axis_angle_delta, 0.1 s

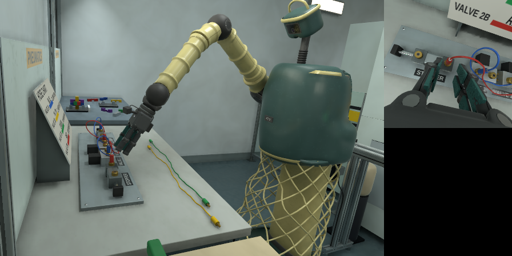R 940 71 124, 52 -1 -85, -3 -100 -1, 36. Camera 1125 1015 448, -43 -87 -24, -90 42 10

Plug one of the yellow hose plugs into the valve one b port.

position: -2.3 0.2 3.6; rotation: 0.59 0.58 -0.56 6.2
